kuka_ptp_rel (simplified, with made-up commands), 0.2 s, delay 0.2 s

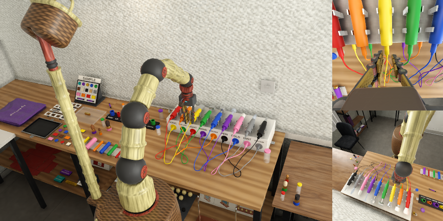R joints -4 27 28 75 0 49 4, 689 49 156, 1 -1 -100, 2 -100 1, 23. Torso joints 246. Base. Camera -702 -671 1319, 70 44 -57, 46 -88 -11

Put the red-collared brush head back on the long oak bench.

PTP_REL {A1 5.04, A2 -3.29, A3 1.17, A4 3.54, A5 0.71, A6 -1.58, A7 -9.04}
